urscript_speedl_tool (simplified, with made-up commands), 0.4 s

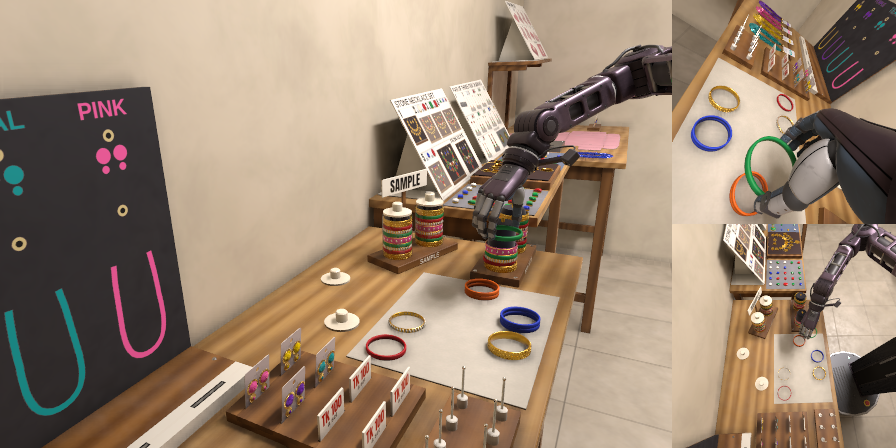R 296 313 855, 0 100 0, -82 0 -58, 61, tips 12 3 105, 17 76 105, 3 76 106, -11 72 102, -23 74 92. Base. Camera 454, -1 32 95, 100 4 0

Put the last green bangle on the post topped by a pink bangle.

speedl(in_tool([-0.130, -0.173, -0.024, 0.00, 0.00, 0.00]), a=5)
rq_move(108)
set_thumb([0.000, 0.000, 0.000])
set_index([0.000, 0.000, 0.000])
set_middle([0.000, 0.000, 0.000])
set_ring([0.000, 0.000, 0.000])
set_little([0.000, 0.000, 0.000])
set_base([0.000, 0.000, 0.000])
